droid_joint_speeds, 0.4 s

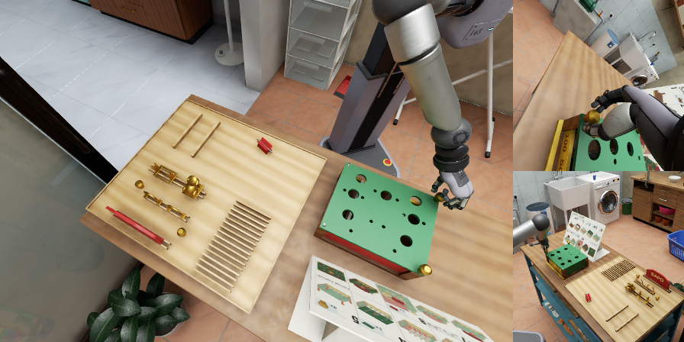R joints 136 56 11 115 52 17 -117, 476 -237 119, -1 0 -100, 95 30 -1, 29, tips 12 19 105, 20 60 106, 5 60 106, -8 34 55. Torso joints 827. Base. Camera 605 -760 748, -47 11 -88, 27 96 -3

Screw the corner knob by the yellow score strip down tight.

[-0.01, 0.01, 0.02, -0.01, 0.05, 0.01, -0.06, 0.65, 0.000, 0.000, 0.000, 0.000, 0.000, 0.000, 0.000, 0.000, 0.000, 0.000, 0.000, 0.000, 0.000, 0.000, 0.000, 0.000]
